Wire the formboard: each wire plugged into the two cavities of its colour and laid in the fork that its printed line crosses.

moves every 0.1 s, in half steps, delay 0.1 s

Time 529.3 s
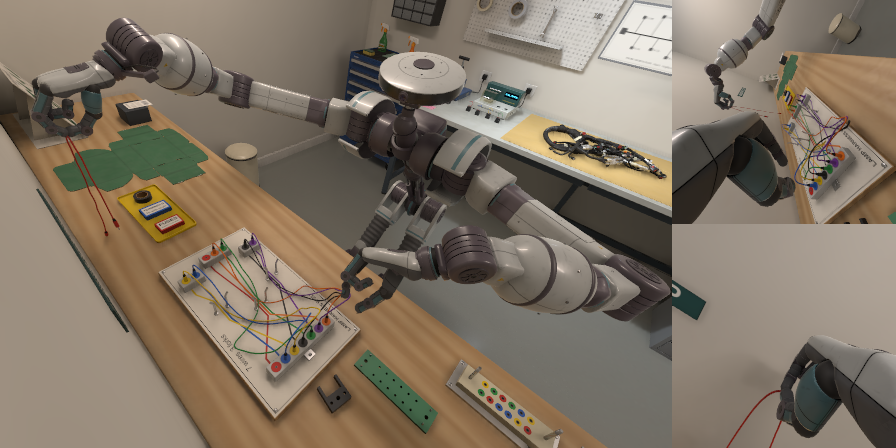C541 R364586403472591469438458434000t524551634i528565636m509556578e422601536 L527636345452580463573513433010t521464653i523421655m509446593e677621351

R507410499 L417498562
R516398500500500500500 L402500573
R530392498 L391494580e380504454
R546406499 L390498584e370498460
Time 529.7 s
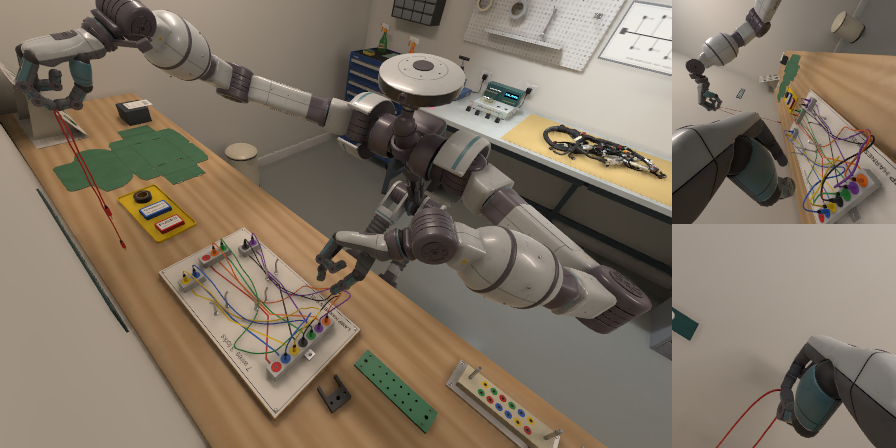C541 R367568403472591469439458433000t524551634i528565636m509556578e424591530 L509635357453580463573513433010t521464653i523421655m509446593e655623342

R564422498 L389496586e361496467
R576438498 L389496586e355498475
R586460496 L389496586e353500483
R593476495 L387498585497502501500e353496492
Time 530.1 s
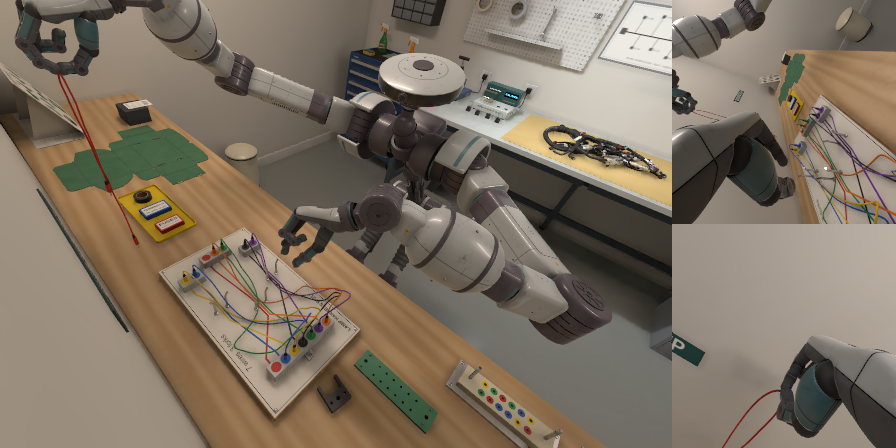C541 R380552403471591469439458433000t524551634i528565636m509556578e426584528 L486634375453580463573513433010t521464653i523421655m509446593e626623336

R598488495 L388498583e354492502
R597496497500500500500 L389498586e353490512
R597500497 L390496584
R595500496 L390496582
